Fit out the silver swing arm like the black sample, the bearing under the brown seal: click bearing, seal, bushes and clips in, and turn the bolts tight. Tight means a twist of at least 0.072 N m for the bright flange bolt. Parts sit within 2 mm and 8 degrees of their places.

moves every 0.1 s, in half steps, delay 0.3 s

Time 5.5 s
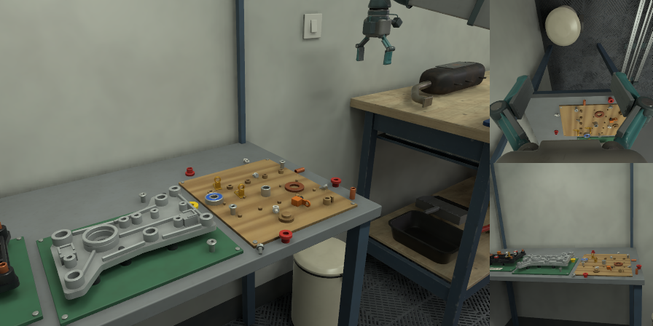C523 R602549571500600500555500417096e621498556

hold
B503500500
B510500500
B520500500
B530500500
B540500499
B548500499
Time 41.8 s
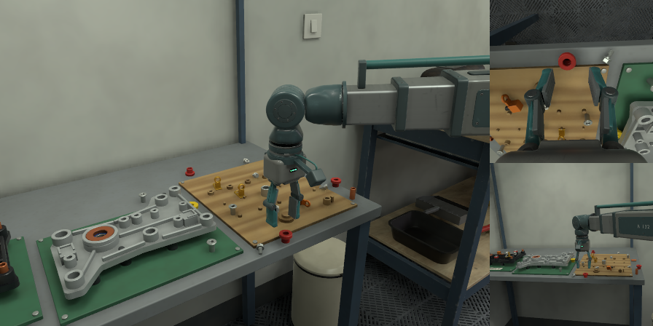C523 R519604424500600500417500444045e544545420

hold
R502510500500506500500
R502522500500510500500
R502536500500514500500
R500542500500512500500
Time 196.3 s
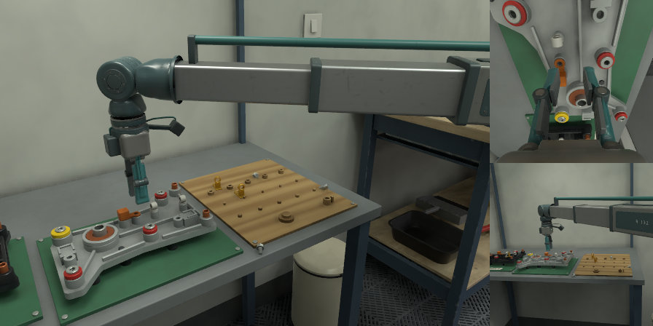C523 R448589427500600500554500416026e472533424

R625516621500504500500
R623518621500504498500
R618526616502504498500
R608538607502504498500
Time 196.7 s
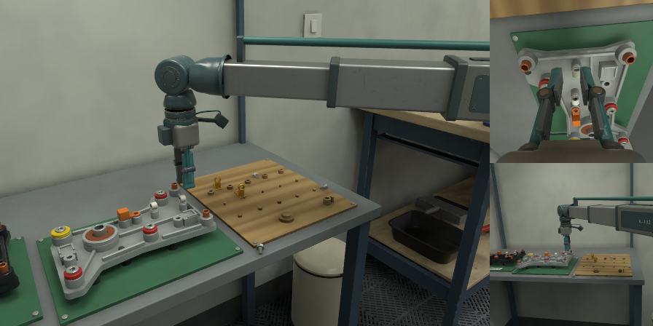C523 R468592447500600500552500414023e493535441

R587546584
R558548555500502500500
R531538530
hold
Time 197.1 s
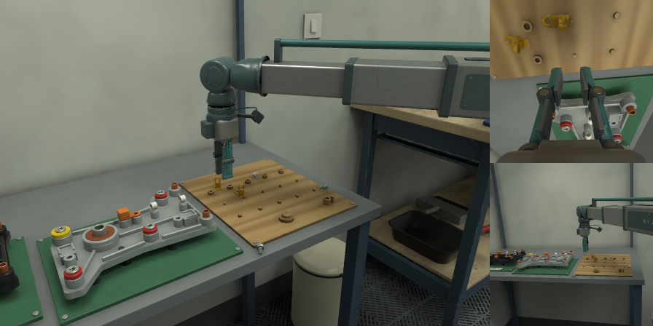C523 R490597468500600500550500413023e515540460

hold
hold
hold
R500510498500502500500
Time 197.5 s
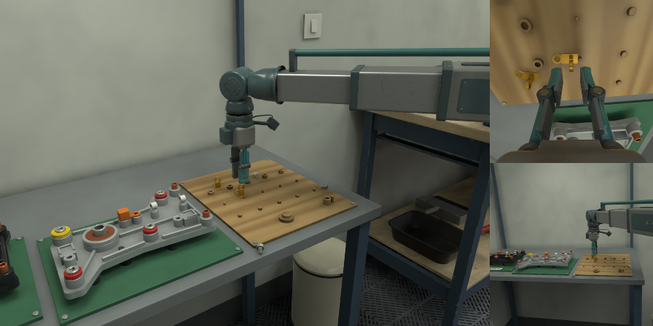C523 R496602473500600500549500413023e518545463

R502518498
R502530500
R502532500
R500528500
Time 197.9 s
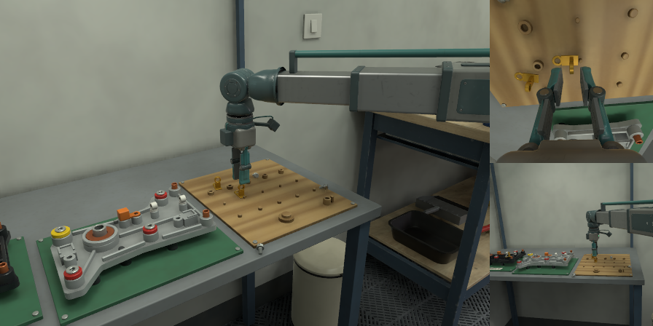C523 R496604473500600500548500413023e519546463

R500520500
hold
hold
hold
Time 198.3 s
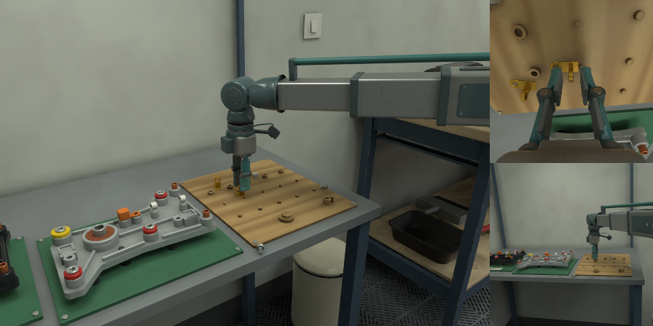C523 R496608473500600500548500412023e519550463

R500500500502500500477
hold
hold
hold
hold
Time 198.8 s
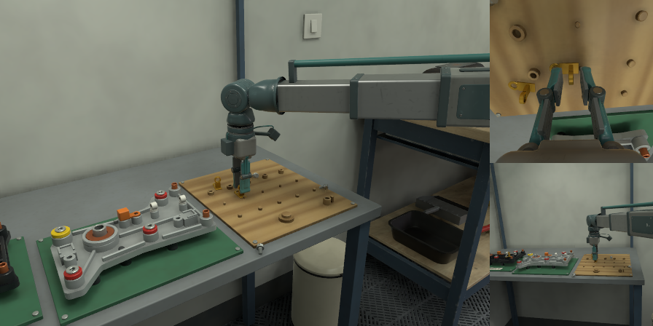C523 R496609473500600500548500412023e519550463

hold
hold
hold
hold
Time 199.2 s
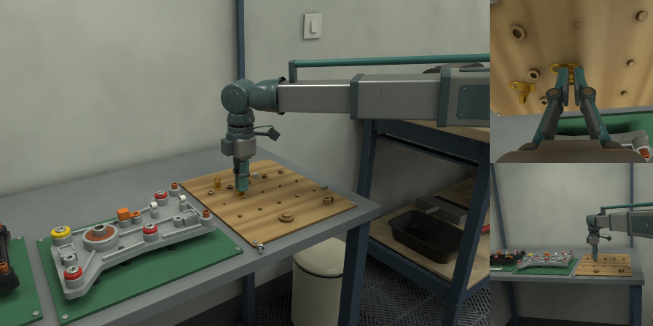C523 R496609473500600501548501412006e519550462

hold
R500488500
R498472498500498500500
R491444487500488500500
R483424470500470498500
R468420444500442498500
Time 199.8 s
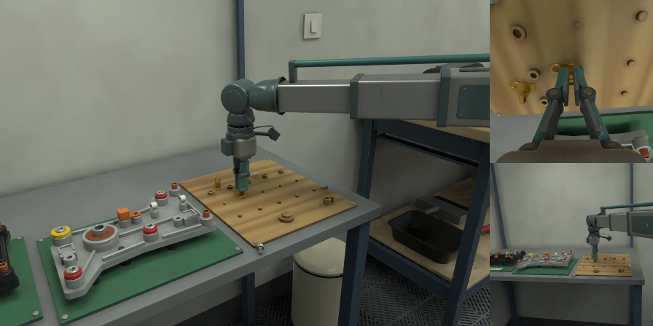C523 R496608473500600501548501412005e519549462

R453428422500418498500
R442448405498402500500
R439464398498394500500
R437474396498392500500
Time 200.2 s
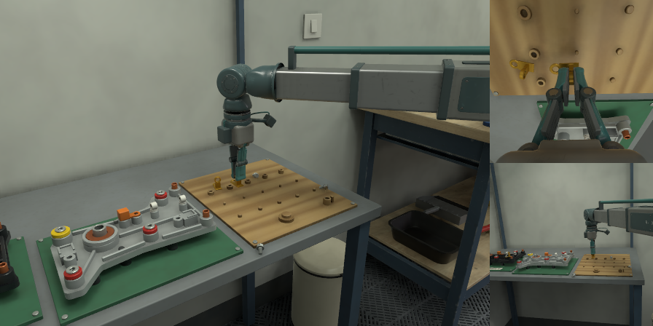C523 R494598469500600501560500420005e517541459

R438480394500390500500
R438484394500390500500
R439492396500392500500
R443504401498396500500
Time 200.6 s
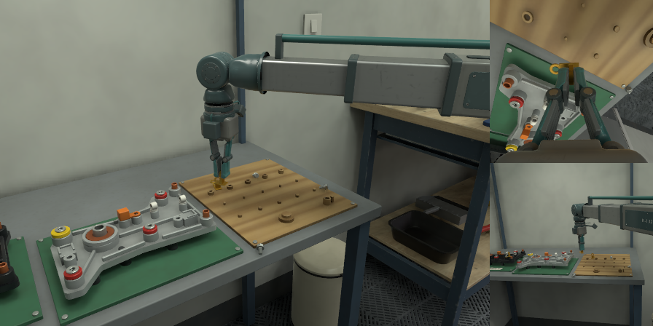C523 R483590451500600501596500473005e505534442

R448516409498406500500
R461528433498430500500
R477530459500458500500
R490524483500480500500
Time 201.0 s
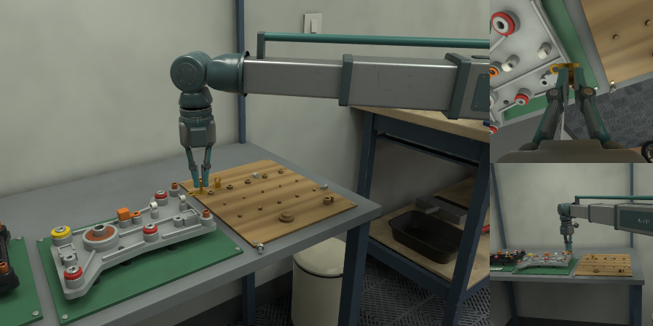C523 R473589434500600501595499532005e496533428

hold
hold
hold
hold
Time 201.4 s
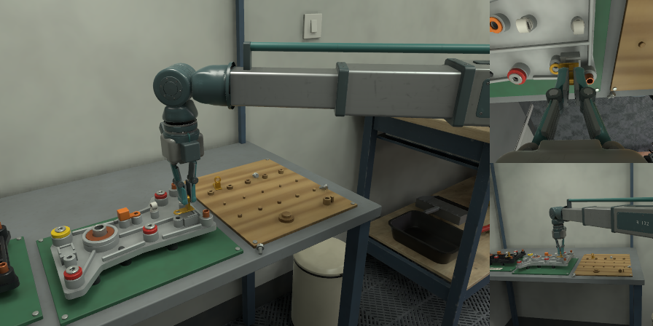C523 R469594428501600501584499555005e493537423

R498500502492500497500
R496500502487500492500
R496498504479502488500
R495500506476502485500
R495504506481502488500
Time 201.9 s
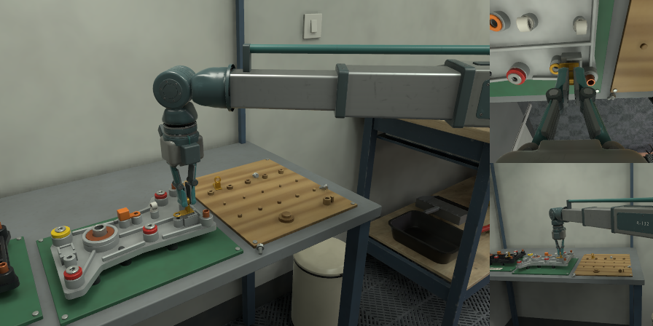C523 R468594427501600500583500555005e493537424

R498508502489500493500
R498508500
R500504502
R498502504
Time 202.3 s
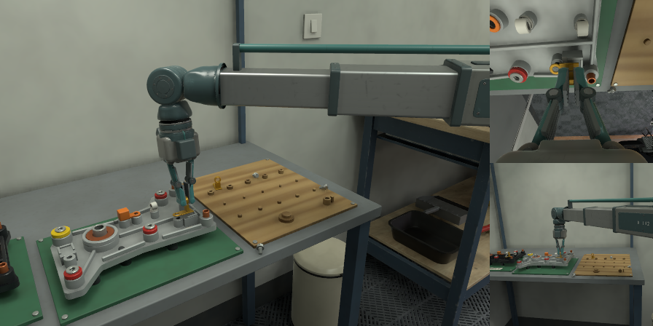C523 R468594428507599488584500554005e488538430

hold
R500500502504500502500
R502500498509500507500
R504500496515500510500
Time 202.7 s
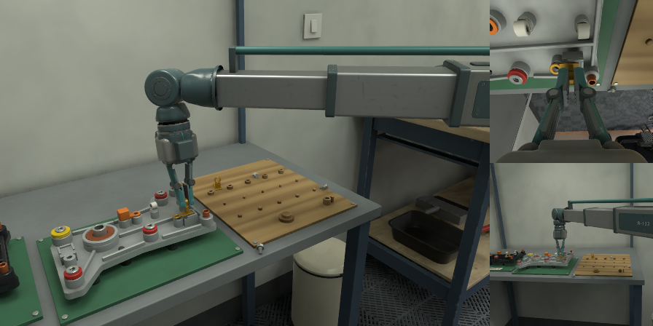C523 R467595428509599486584500555005e487539431

R505502494519500512500
R503502494519500512500
R503502494517500512500
R502502498
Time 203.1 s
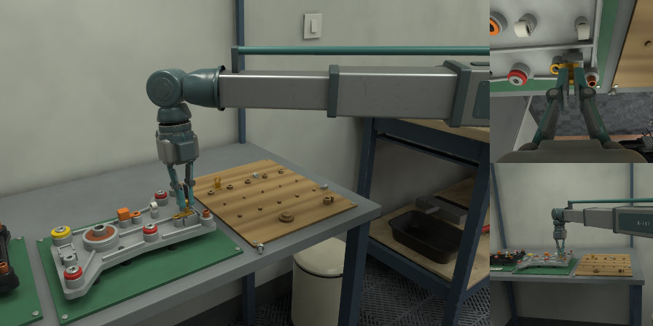C523 R468595428506599490584500555005e489539429

R504504500506500505500
hold
hold
hold
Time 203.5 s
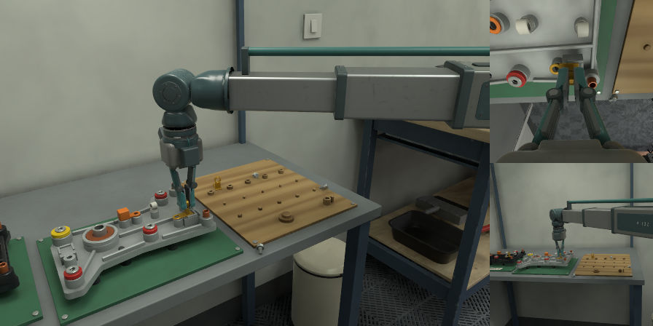C523 R468596428500600500584500555005e493539424

R500502498500500500510
hold
hold
hold
hold
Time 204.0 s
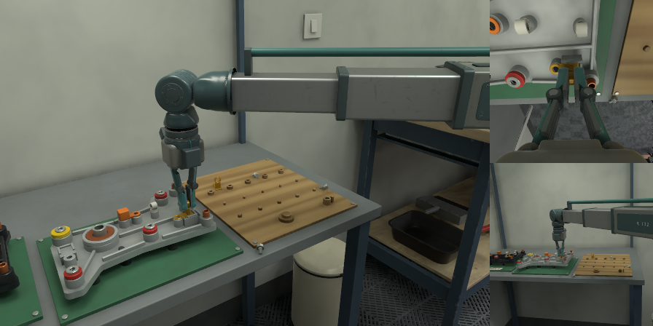C523 R468596428499600501584500555005e494539424

hold
R500492500500500500507
R500478502
R501450506500506500500
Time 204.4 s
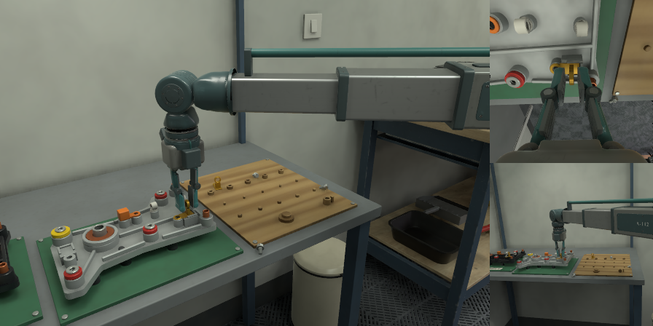C523 R468596427499600501584500555016e494539423

R504416517500514500500
R509406541500536500500
R516422574500568500500
R520462605498594500500
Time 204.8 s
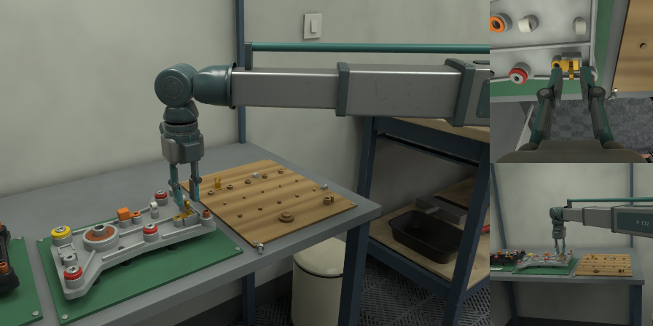C523 R468592428499600501585500553023e494536424

R522508621498610500500
R524540628498616500500
R525560630500620500500
R525570630500620500500
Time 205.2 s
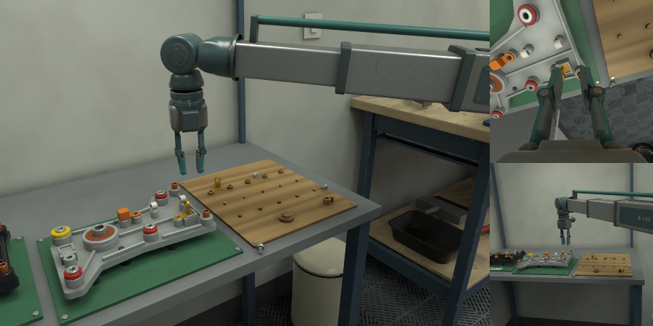C523 R471580440499600500598501518023e495525432

R525572630500620500500
R524570626500618500500
R524566622500614500500
R520558605500598500500
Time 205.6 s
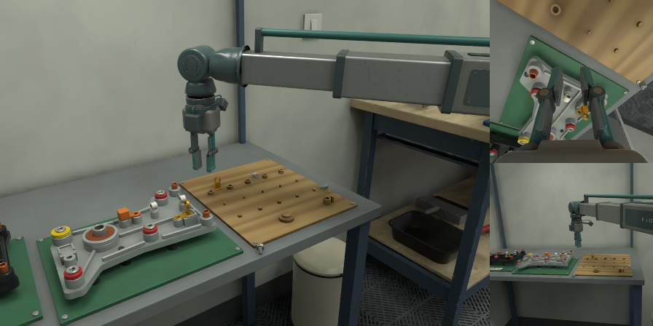C523 R475590461499600500588501453023e499532451

R517544580500574498500
R510528551500548500500
hold
R503506510500510500500
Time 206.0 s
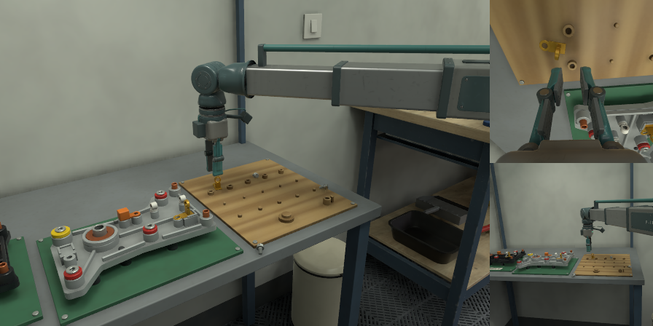C523 R479600480499600500546500411023e502542468

hold
R500500500
hold
hold
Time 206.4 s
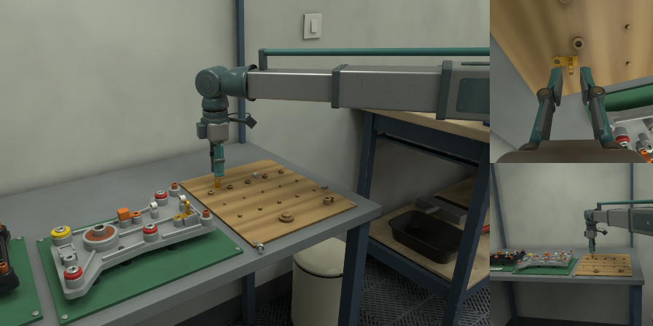C523 R480603485500600500531500405023e503545474

R498508500
R498516500500498500500
R498528500
R498532500
R500526500
R500518500
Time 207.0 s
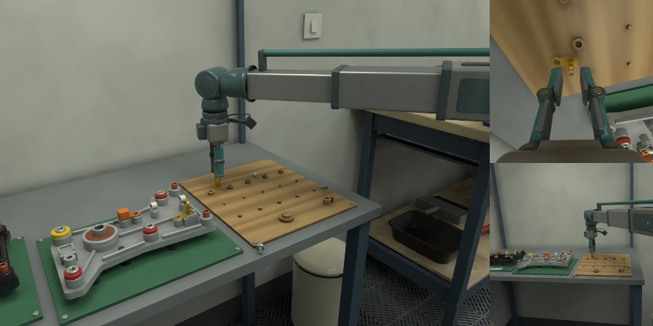C523 R480604485500600500531500405023e503546474

hold
hold
hold
R500500500500500500477
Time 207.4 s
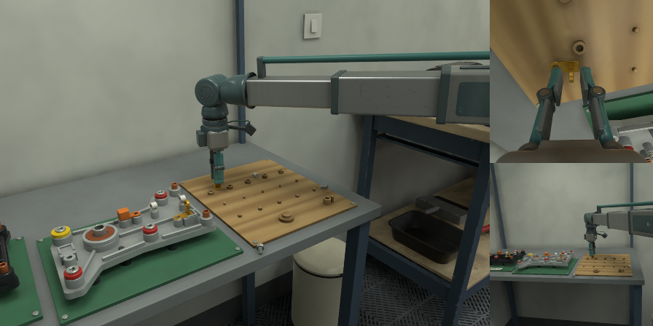C523 R480608485500600500532500405023e502550474

hold
hold
hold
hold
hold
